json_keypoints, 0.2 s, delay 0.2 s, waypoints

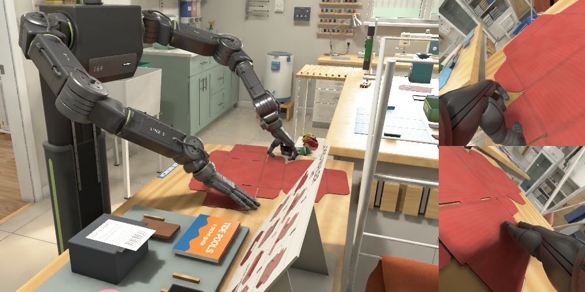R 580 -43 -16, 2 1 -100, 87 50 2, 41, tips 58 73 73, 29 121 80, 5 133 81, -19 124 78, -42 104 69. L 566 344 1, -15 -7 -99, -88 -44 17, 30, tips 13 -10 91, 13 -69 90, 5 -37 62, -8 -34 55, -18 -33 50. Base. Camera 1118 -887 535, -52 78 -34, 83 56 2
{"right": {"points": [577.5, -43.2, 104.1, 553.4, -57.8, -16.5, 606.6, -27.2, -15.3], "thumb": [58.2, 73.1, 72.7], "index": [28.7, 121.4, 80.1], "middle": [4.9, 132.7, 81.0], "ring": [-19.4, 124.2, 78.4], "little": [-41.6, 103.6, 69.3]}, "left": {"points": [583.5, 352.6, 119.8, 543.9, 332.8, 5.5, 587.7, 354.6, -2.7], "thumb": [12.9, -10.4, 90.6], "index": [13.0, -68.6, 90.2], "middle": [4.9, -36.7, 62.4], "ring": [-8.4, -33.8, 55.2], "little": [-18.1, -32.7, 50.3]}, "base": [0.0, 0.0, 0.000]}

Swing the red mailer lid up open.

{"right": {"points": [546.2, -57.4, 102.5, 520.6, -71.6, -17.9, 574.3, -41.3, -17.1], "thumb": [58.5, 72.8, 73.0], "index": [28.7, 123.9, 76.6], "middle": [4.5, 131.6, 82.8], "ring": [-18.8, 123.3, 79.2], "little": [-41.0, 103.8, 70.0]}, "left": {"points": [566.4, 339.4, 117.9, 526.0, 318.7, 4.1, 569.4, 340.3, -4.6], "thumb": [12.8, -10.2, 90.4], "index": [13.0, -68.6, 92.2], "middle": [4.8, -36.7, 62.0], "ring": [-8.1, -33.9, 54.3], "little": [-17.4, -32.8, 50.4]}, "base": [0.0, 0.6, -0.001]}
